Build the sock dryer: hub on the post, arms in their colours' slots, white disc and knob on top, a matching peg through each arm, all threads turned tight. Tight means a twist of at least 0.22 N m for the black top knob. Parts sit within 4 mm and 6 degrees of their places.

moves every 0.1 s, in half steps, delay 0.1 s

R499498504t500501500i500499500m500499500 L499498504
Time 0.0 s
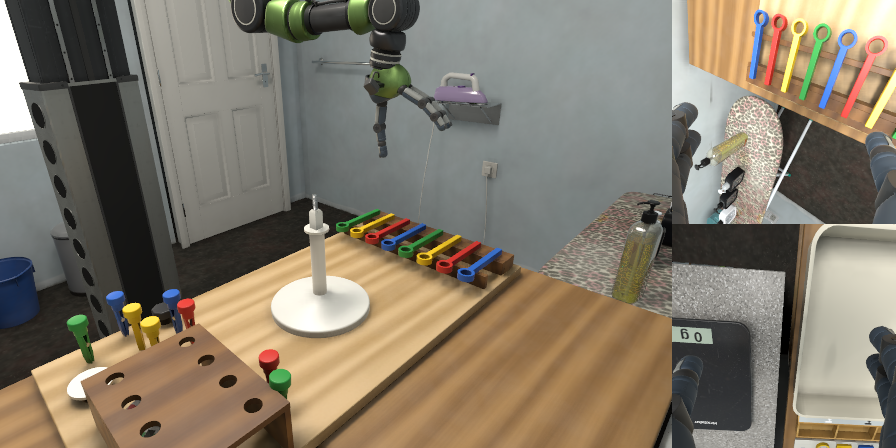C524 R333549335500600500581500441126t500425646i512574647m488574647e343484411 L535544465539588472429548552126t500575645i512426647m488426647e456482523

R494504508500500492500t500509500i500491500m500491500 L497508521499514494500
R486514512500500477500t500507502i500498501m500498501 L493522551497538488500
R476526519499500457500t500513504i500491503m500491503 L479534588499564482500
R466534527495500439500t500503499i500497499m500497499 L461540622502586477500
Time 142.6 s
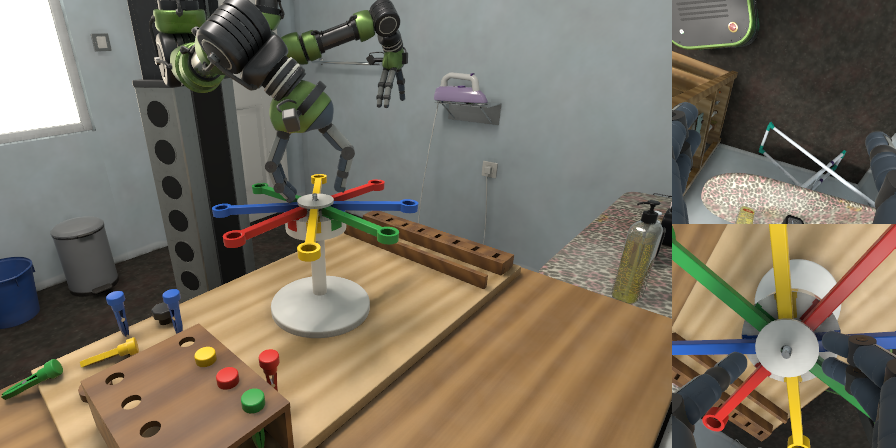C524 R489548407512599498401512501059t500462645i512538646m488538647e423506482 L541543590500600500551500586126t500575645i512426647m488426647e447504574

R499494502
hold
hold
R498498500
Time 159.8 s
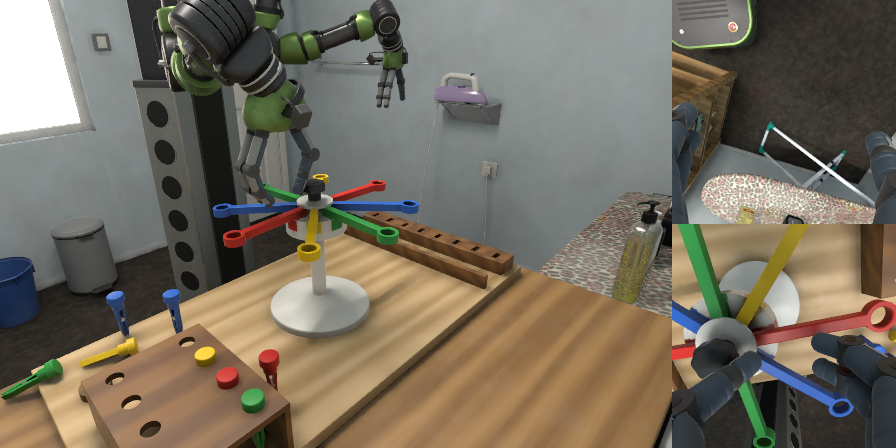C524 R478547399500600500422501437039t500474644i512529646m488530647e431506466 L541543590500600500551500586126t500575645i512426647m488426647e447504574

R525502547t500489502
R538502536t500487502
R548502517t500487502
R548500496t500490501
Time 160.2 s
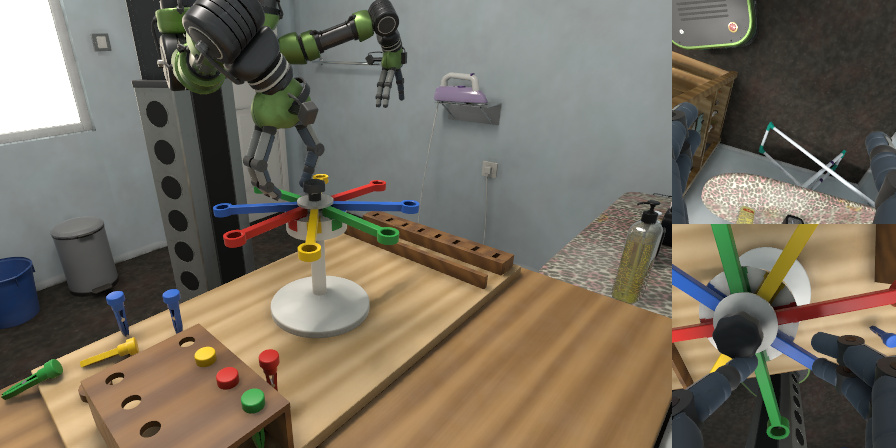C524 R481547407500600501422501437044t500469645i512529646m488530647e429506471 L540543591500600500551500586126t500575645i512426647m488426647e447504574

R542502477
R528502466t500499500
R513500462t500506500
R496498462t500507499
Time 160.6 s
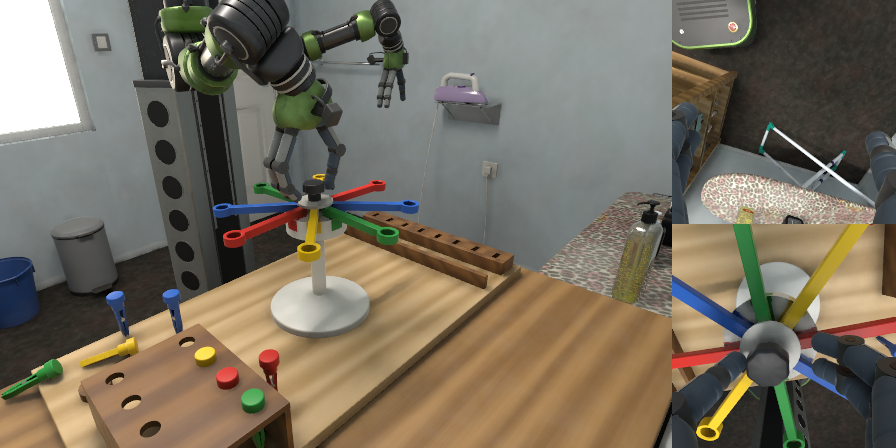C524 R488548403500600500422500437051t500461646i512529646m488530647e432506467 L541543590500600500551500586126t500575645i512426647m488426647e447504574

R488498470t500507499
R489498480t500507499
Rt500509499
Rt500510499
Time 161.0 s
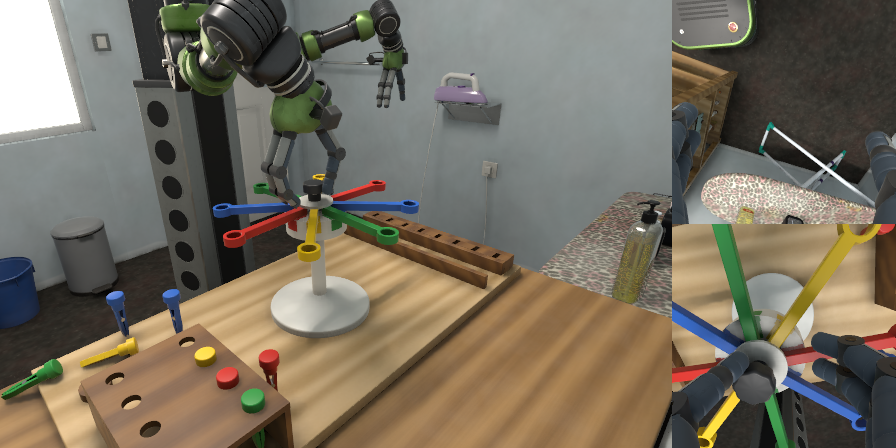C524 R487547398500600500422501437049t500464646i512529646m488530647e434506463 L541543590500600500551500586126t500575645i512426647m488426647e447504574

hold
Rt500508499
Rt500507498
hold
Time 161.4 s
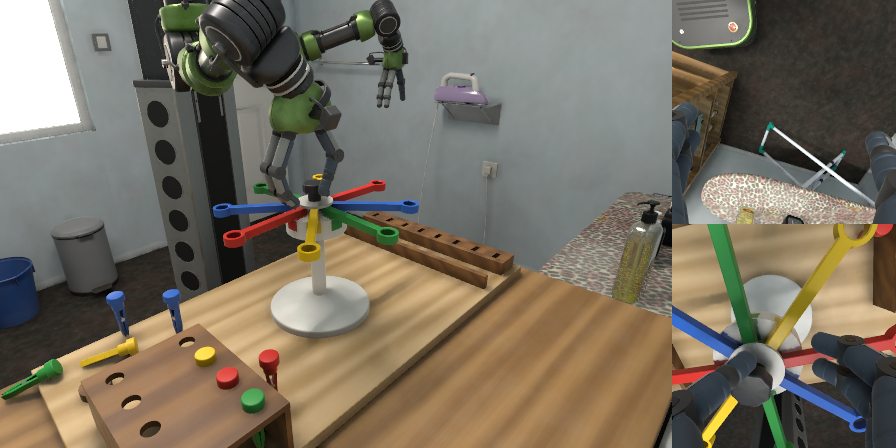C524 R487547398501600500422501438043t500470646i512529646m488530647e434506462 L541543590500600500551500586126t500575645i512426647m488426647e447504574

R495498503500498500500t500504499
R493498504t500502499
R481498499t500501500
R466500494
R452500500t500501500
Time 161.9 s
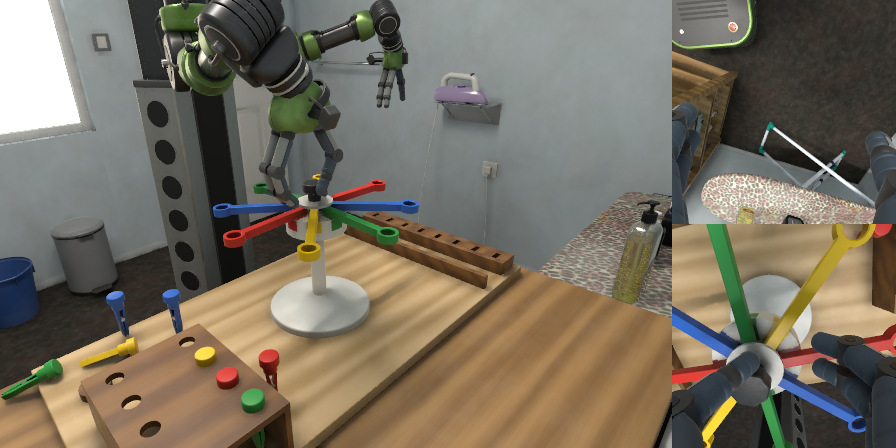C524 R487547397501600500422500437041t500472645i512529646m488530647e434506462 L541543590500600500551500586126t500575645i512426647m488426647e447504574

R448500513t500501500
R455500534t500499500
R468500545t500496501
R483500539t500495501
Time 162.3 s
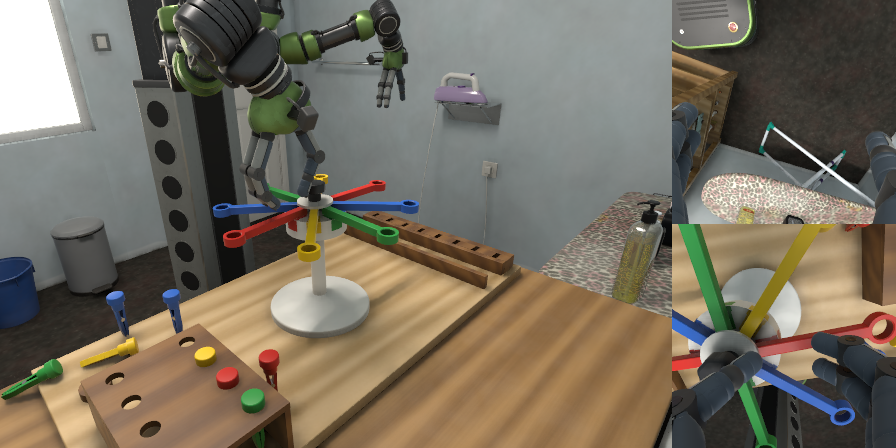C524 R479547397501600500422501437038t500474644i512529646m488530647e432506465 L541543590500600500551500586126t500575645i512426647m488426647e447504574

Rt500493501
R499500513t500493501
Rt500492501
hold
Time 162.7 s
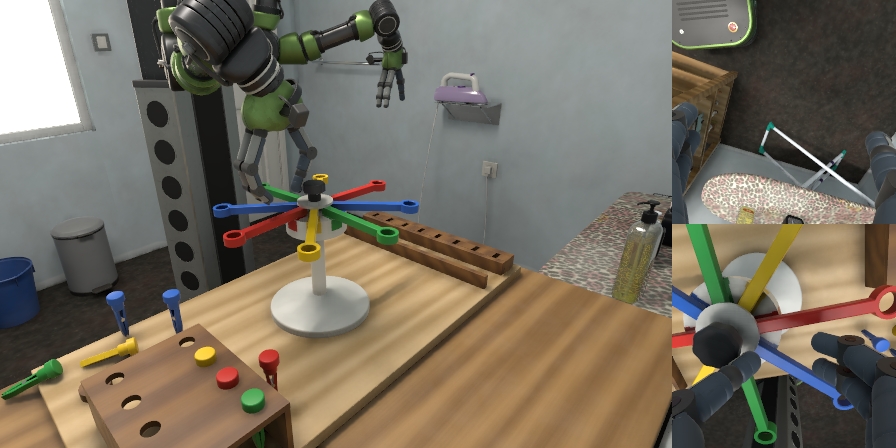C524 R477547402501600500422501437040t500473645i512529646m488530647e430506469 L541543590500600500551500586126t500575645i512426647m488426647e447504574

Rt500491502
R507500511
R517500525t500491502
R528502530t500491501
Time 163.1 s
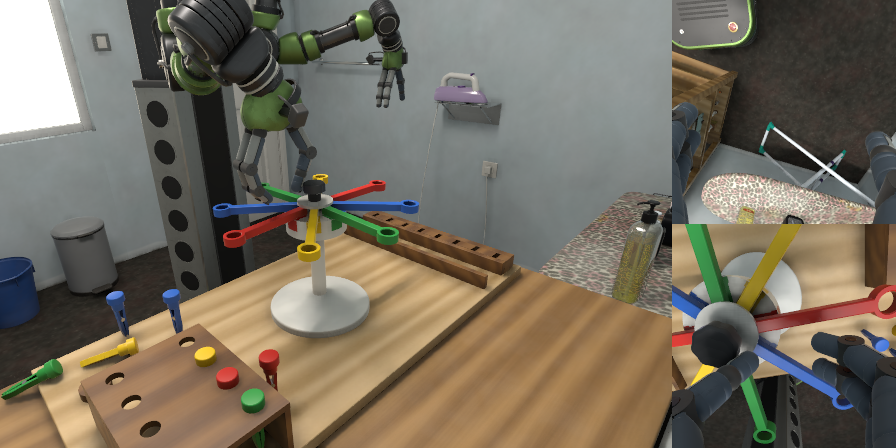C524 R477547402501600500422501437041t500471645i512529646m488530647e430506469 L541543590500600500551500586126t500575645i512426647m488426647e447504574

R542502526t500490501
R549502512
R548502496
R540502486
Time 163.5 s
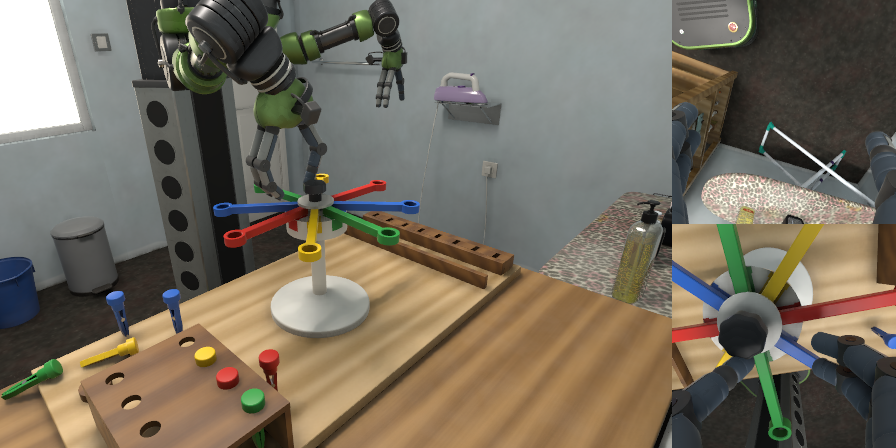C524 R482547407500600501423501436047t500465646i512529646m488530647e430506471 L541543591500600500551500586126t500575645i512426647m488426647e447504574

Rt500501500
Rt500504500
R498498500t500506500
Rt500506499
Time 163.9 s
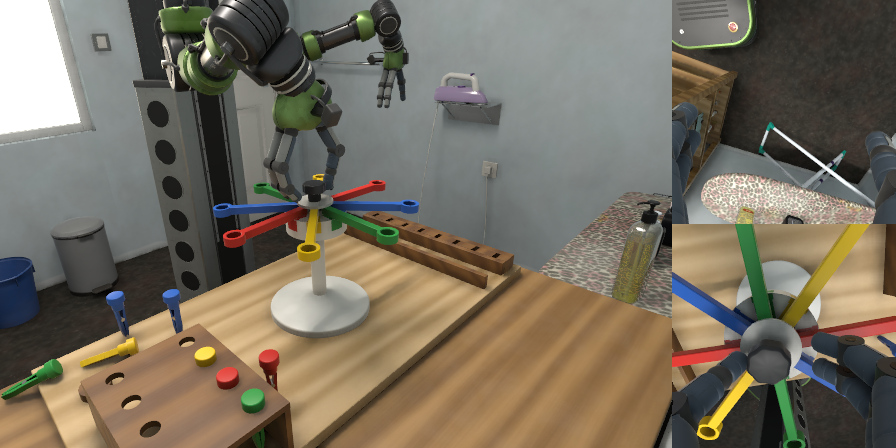C524 R487548404500600500423500437049t500463646i512529646m488530647e431506468 L541543590500600500551500586126t500575645i512426647m488426647e447504574

Rt500506499
R498498499t500506499
R501498487t500507499
R504498474
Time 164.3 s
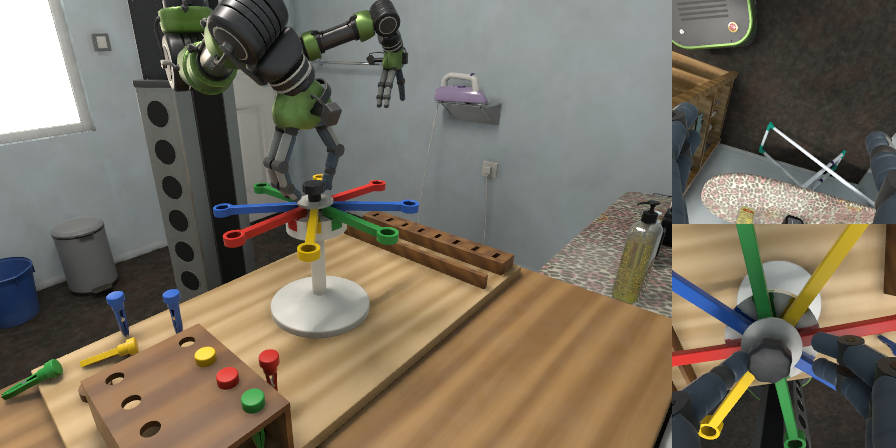C524 R487548405500600500422500437047t500465646i512529646m488530647e431506468 L541543590500600500551500586126t500575645i512426647m488426647e447504574

R499498463t500508499
R487498458t500509498
R472500462
R461500469t500510498
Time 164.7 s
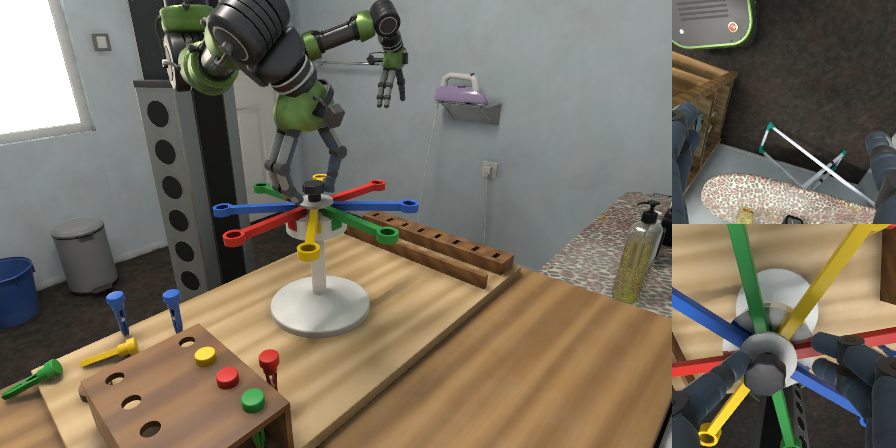C524 R488548401501600500422501437048t500465646i512529646m488530647e433506464 L541543591500600500551500586126t500575645i512426647m488426647e447504574

R464500482t500510498
hold
R486498503
Rt500499501
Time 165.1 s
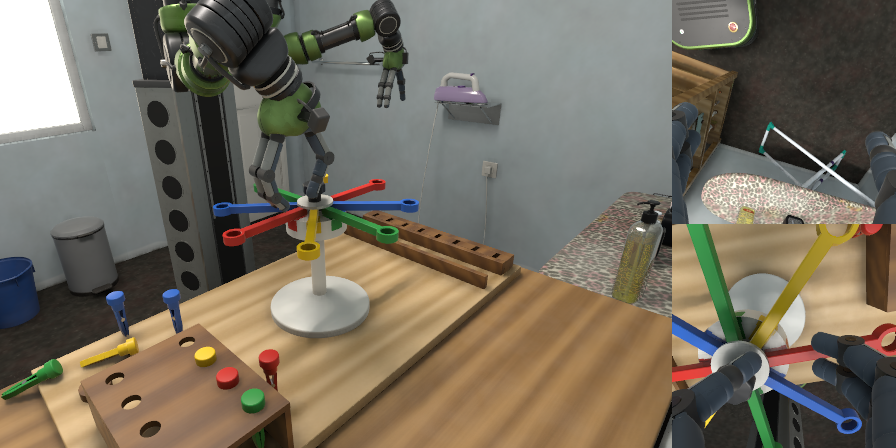C524 R483548396501600500422501437038t500475644i512529646m488530647e433506463 L541543590500600500551500586126t500575645i512426647m488426647e447504574

Rt500495501
Rt500493502
R491500504t500492502
R474500513t500492502
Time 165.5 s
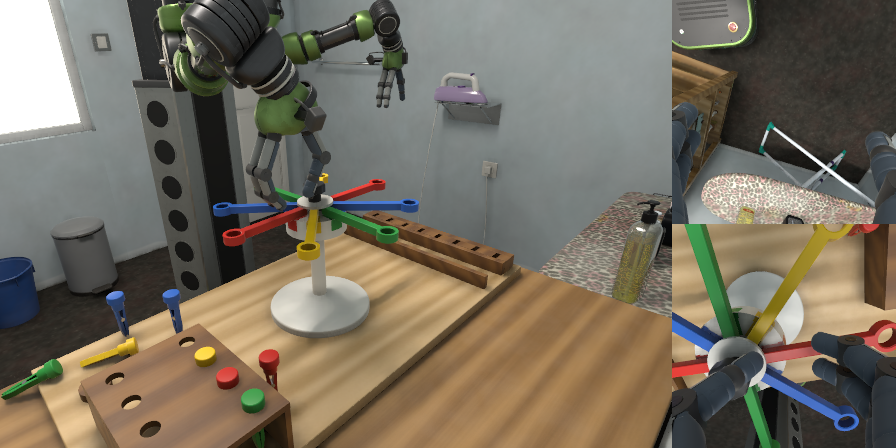C524 R483547396501600500422500437038t500475644i512529646m488530647e433506463 L541543590500600500551500586126t500575645i512426647m488426647e447504574

R470500518t500492501
R474500519t500493501
Rt500492501
Rt500492501
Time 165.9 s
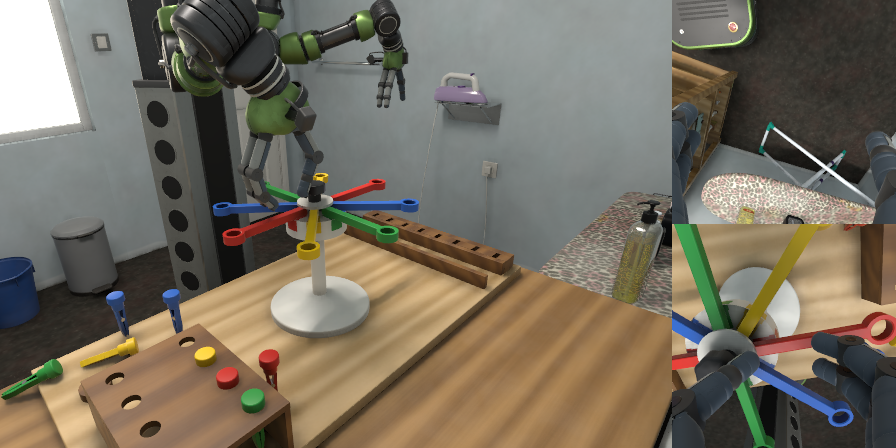C524 R479547397501600500422501437041t500472645i512529646m488530647e432506465 L541543590500600500551500586126t500575645i512426647m488426647e447504574

hold
Rt500492500
Rt500495501i500499501m500498500
R494502501t500501500i500499500
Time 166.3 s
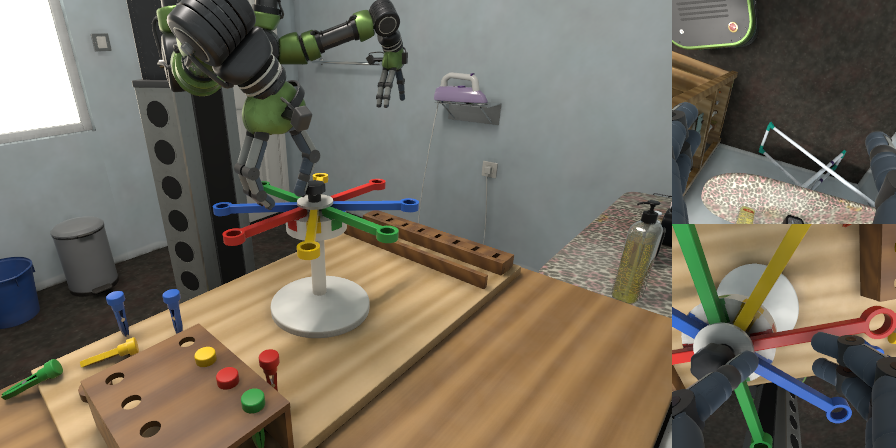C524 R478547398501600500422501437042t500471645i512529646m488530647e432506465 L541543590500600500551500586126t500575645i512426647m488426647e447504574

R487502497t500506499i500496499m500495499
R482502517t500499500i500499500m500499500
R481500548t500499500
R503498569
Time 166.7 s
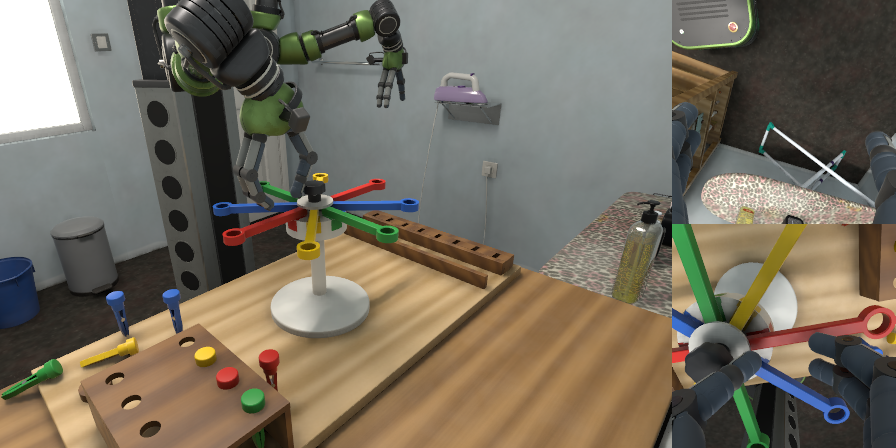C524 R477548398501600500422501437036t500474645i512527646m488527646e432506466 L541543590500600500551500586126t500575645i512426647m488426647e447504574

R535498572m500501500
R563496546500492500500
R580496515500480500500
R569496495500478500500
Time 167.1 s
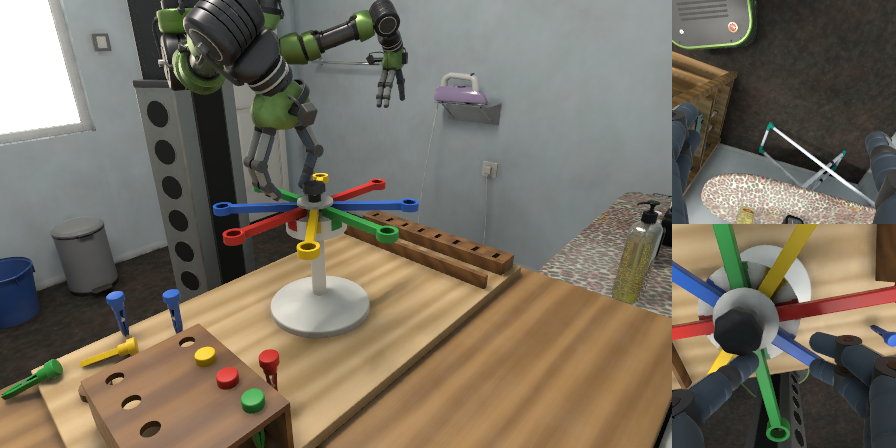C524 R481548408500600500423500436040t500471645i512528647m488528647e429506472 L541543590500600500551500586126t500575645i512426647m488426647e447504574

R543498491
hold
hold
hold
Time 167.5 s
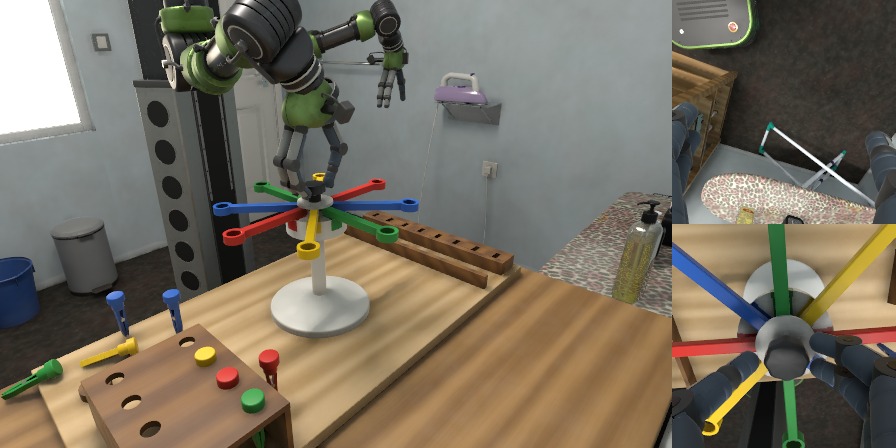C524 R490548407500600500429500429040t500471645i512528647m488528647e432506467 L541543590500600500551500586126t500575645i512426647m488426647e447504574

hold
hold
Rt500501500i500498500m500498500
Rt500509500i500490500m500490500
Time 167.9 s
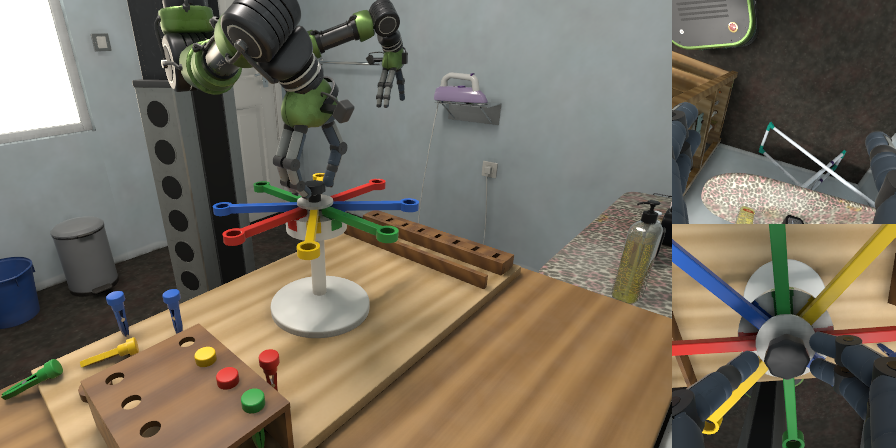C524 R489547407500600500429500429040t500471645i512528647m488528647e432506467 L541543590500600500551500586126t500575645i512426647m488426647e447504574

Rt500511500i500488500m500488500
Rt500511500i500489500m500489500
Rt500501499i500499499m500498499
Rt500510495i500492496m500491496
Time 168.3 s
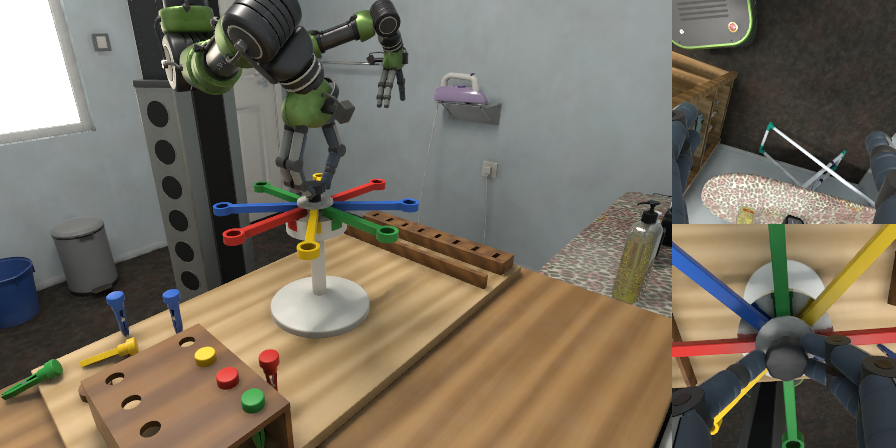C524 R490547407500600500429500429026t500479646i512521648m488522648e432506467 L541543590500600500551500586126t500575645i512426647m488426647e447504574

Rt500520490i500485493m500484493
Rt500521490i500483493m500482493
Rt500523490i500481493m500479492
R499496502500514498500
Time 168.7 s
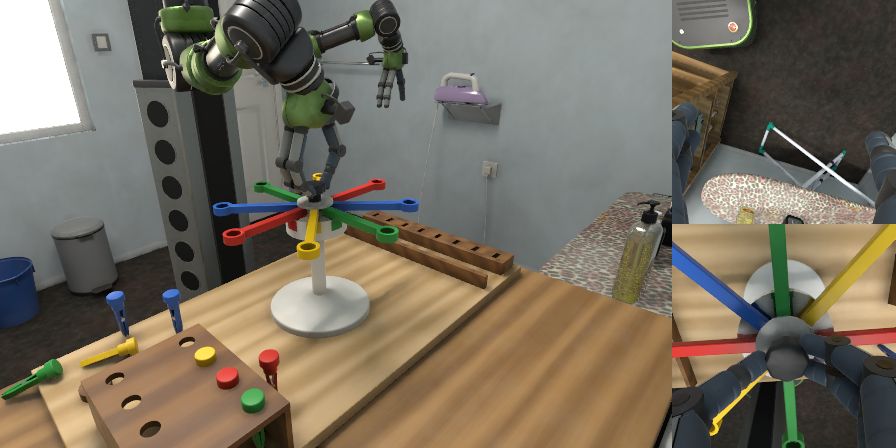C524 R490548407500600500429500429023t500480644i512520646m488521646e432506467 L541543590500600500551500586126t500575645i512426647m488426647e447504574

R498496500500534498500
R498496500500552498500
R498498500500562500500
R498496500500564500500
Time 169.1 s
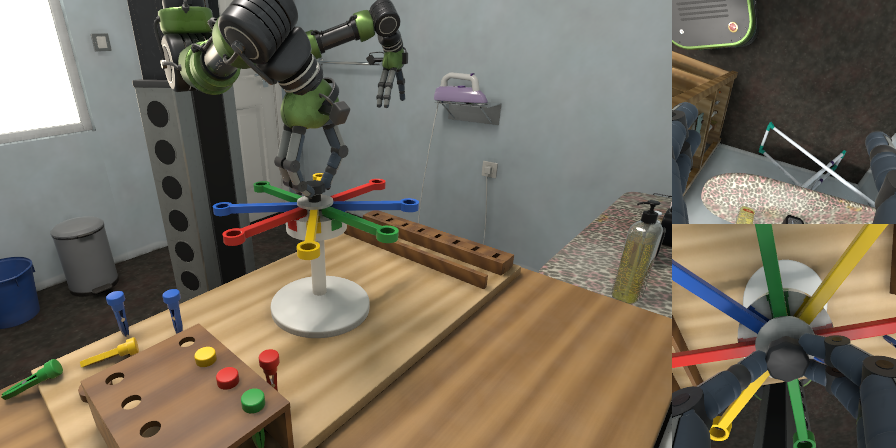C524 R490548407500600500420500440023t500480644i512520646m488521646e431506469 L541543590500600500551500586126t500575645i512426647m488426647e447504574

R500496500500566500500
R498496500500566498500
R498496500500566498500
R498496500500566498500
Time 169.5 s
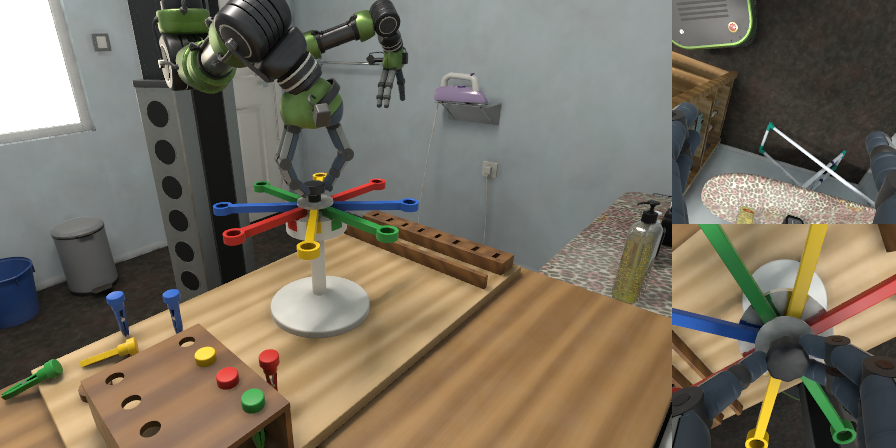C524 R490548407500600500404500472023t500480644i512520646m488521646e428506474 L541543590500600500551500586126t500575645i512426647m488426647e447504574

R500496500500566498500
R498496500500566498500
R498496500500564498500
R498496500500564498500
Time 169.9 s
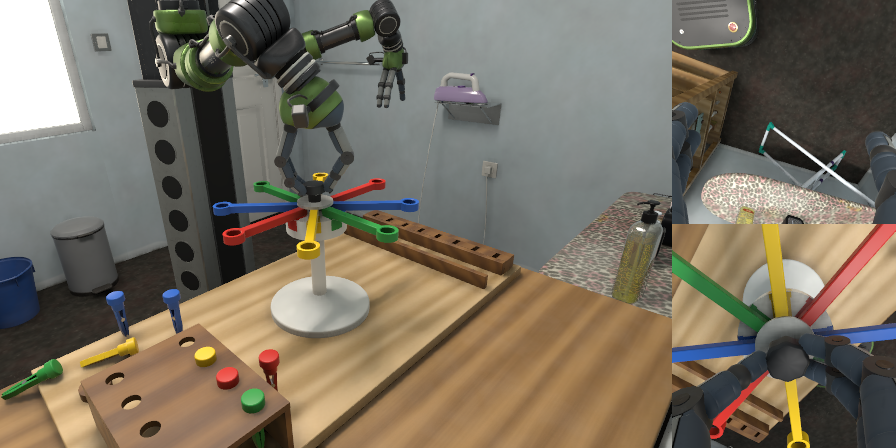C524 R490548406500600500400500509023t500480644i512520646m488521646e424506479 L541543590500600500551500586126t500575645i512426647m488426647e447504574

R500496500500564500500
R500496500500562500500
R500496500500558498500
R500496502500544498500
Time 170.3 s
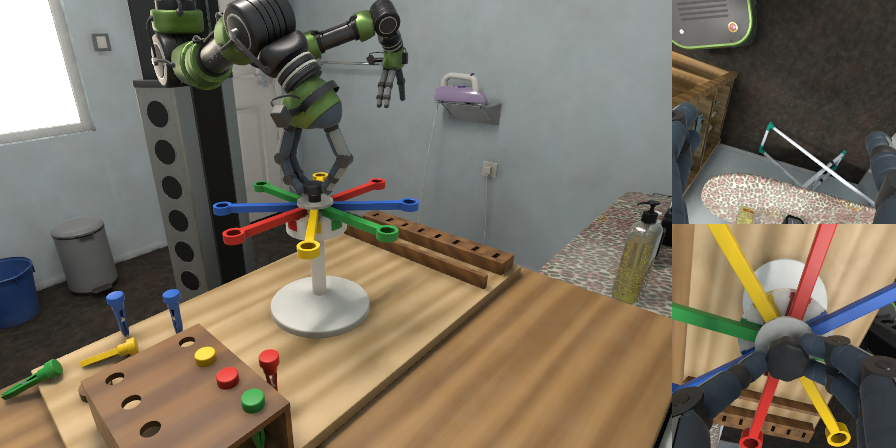C524 R490548406500600501410499543023t500480644i512520646m488521646e422506481 L541543590500600500551500586126t500575645i512426647m488426647e447504574

R500496502
hold
hold
hold
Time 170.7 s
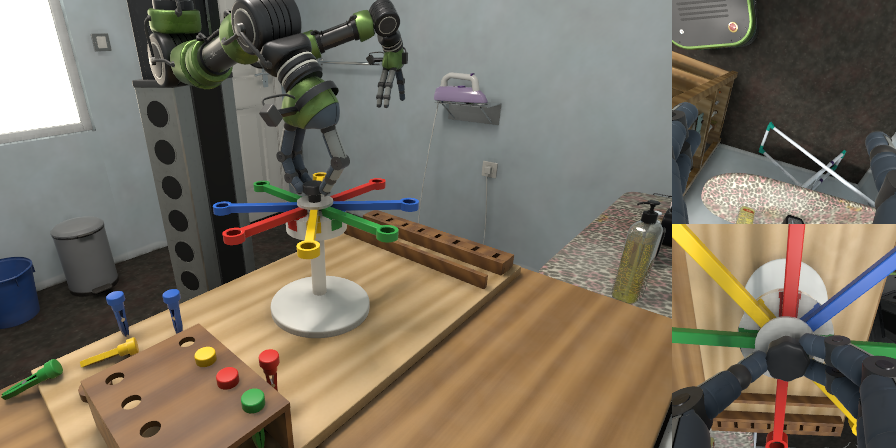C524 R490548406500600500420500560023t500480644i512520646m488521646e420505482 L541543590500600500551500586126t500575645i512426647m488426647e447504574

Rt500520492i500483494m500481493
R500494502t500509497i500492498m500491498
Rt500499500i500501500m500501500
R500494502500494500500t500498500i500502500m500502500
R500496502500460500500t500497500i500502500m500502500
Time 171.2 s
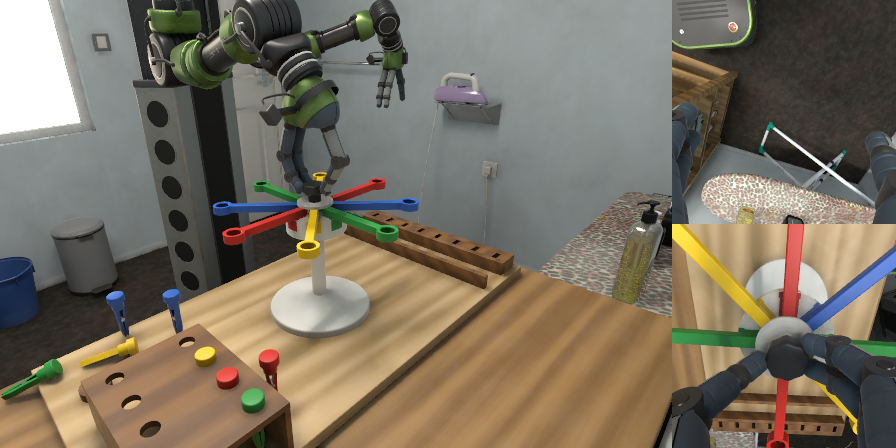C524 R490547406500600500420500560026t500479644i512522647m488523647e420505482 L541543590500600500551500586126t500575645i512426647m488426647e447504574

R499500504500422500500t500497500i500502500m500502500
R499502502500392500500
R499502502500378498500i500502500m500502500
R500500500500372498500t500498501
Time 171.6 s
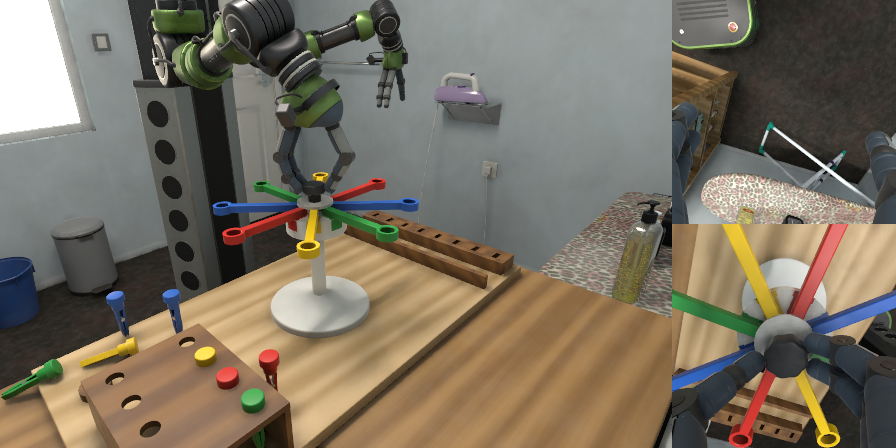C524 R490547407499600500403499523032t500476644i512524647m488525647e423506480 L541543590500600500551500586126t500575645i512426647m488426647e447504574

R500498500500372498500t500498501
R500498500500372498500t500498501i500501500
R499498502500378498500
R499498502500410498500t500499500
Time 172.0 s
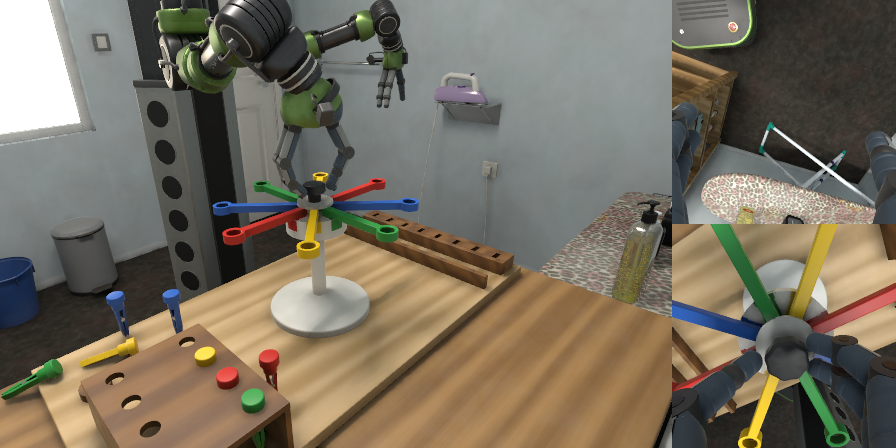C524 R490548407500600500411500454035t500474645i512526647m488526647e429506473 L541543590500600500551500586126t500575645i512426647m488426647e447504574

Rt500499500
Rt500499500
hold
hold
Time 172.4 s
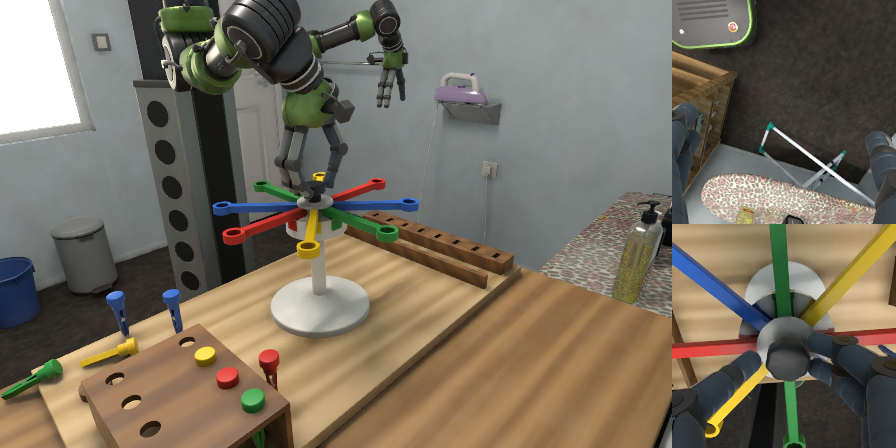C524 R490548407501600500429500429036t500473645i512526647m488526647e432506467 L541543590500600500551500586126t500575645i512426647m488426647e447504574

hold
Rt500508500i500491500m500491500
Rt500503499i500498499m500497499
Rt500510497i500491498m500491498
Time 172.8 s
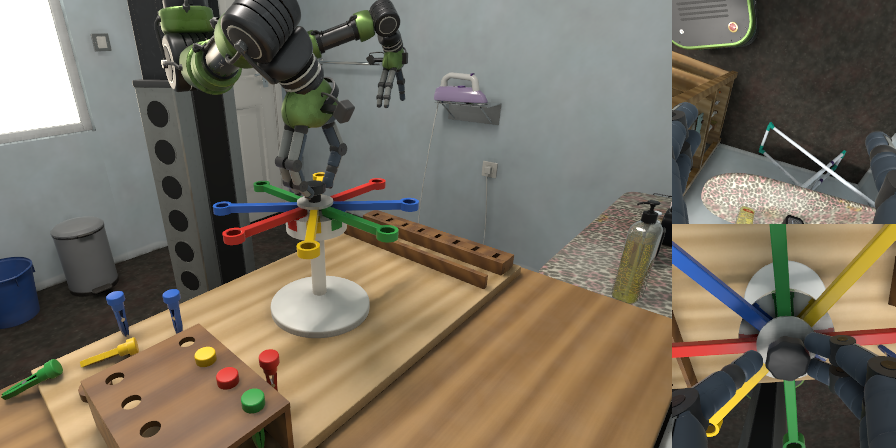C524 R490548407501600500429500429030t500476646i512523647m488523647e432506467 L541543590500600500551500586126t500575645i512426647m488426647e447504574

Rt500516493i500487495m500485495
Rt500519492i500484494m500483494
Rt500515495i500487496m500485495
R499498502500510500500
R499496502500530500500
R498498500502548500500
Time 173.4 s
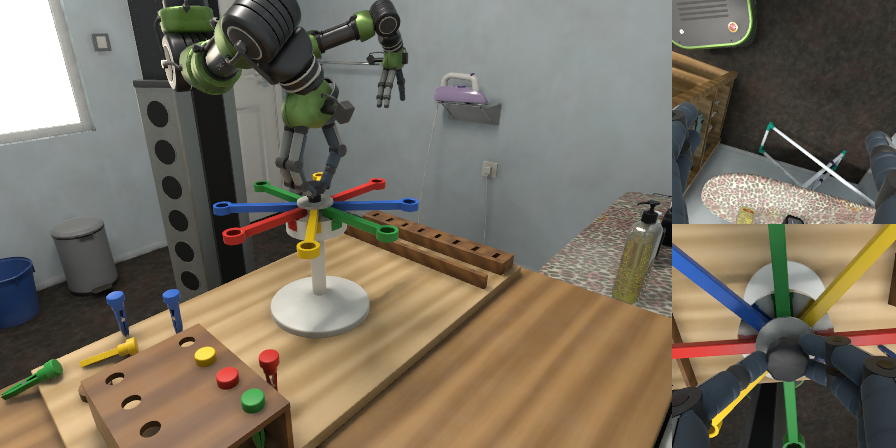C524 R490548407500600500429500430024t500480644i512520646m488521646e432506467 L541543590500600500551500586126t500575645i512426647m488426647e447504574

R498498500502560500500
R499498502500564500500
R499498502500566500500
R499498502500566500500t500517493i500486495m500483494
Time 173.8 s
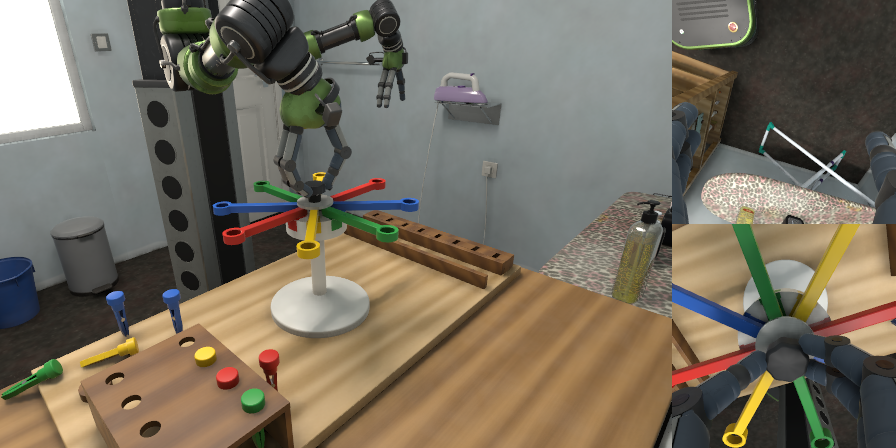C524 R490548407500600500411500454024t500480644i512520646m488521646e429506471 L541543590500600500551500586126t500575645i512426647m488426647e447504574

R500498502500566498500t500519492i500484494m500482493
R499498502500566498500t500522490i500482493m500480492
R499496502500566498500t500521491
R499496502500558500500
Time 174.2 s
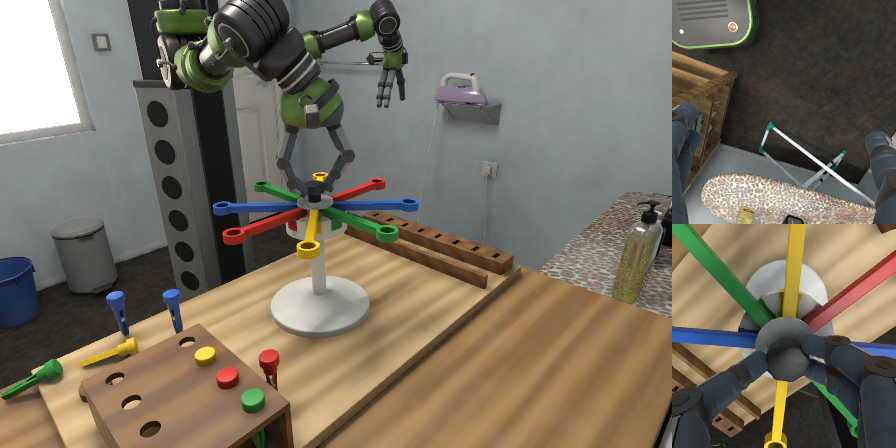C524 R490548406500600500401500488023t500480644i512520646m488521646e426506476 L541543590500600500551500586126t500575645i512426647m488426647e447504574

R500496502500546500500i500483494
R500496502500534500500
R500496502500526498500
R500496502500524498500
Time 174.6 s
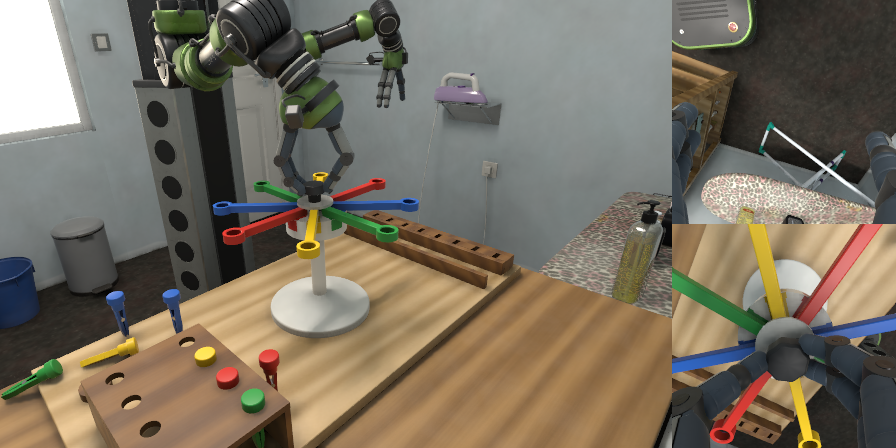C524 R490548406500600500401500516023t500480644i512520646m488521646e424506479 L541543590500600500551500586126t500575645i512426647m488426647e447504574

R500496502500522498500
R500496502500522500500
R500496502500522500500
R500496502500524500500
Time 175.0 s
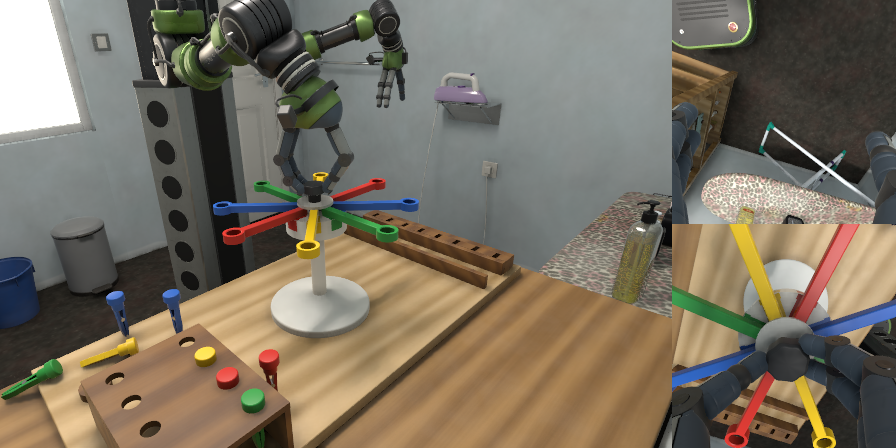C524 R490548406500600500404500528023t500480644i512520646m488521646e423506480 L541543590500600500551500586126t500575645i512426647m488426647e447504574

R499498502500494500500
hold
hold
hold
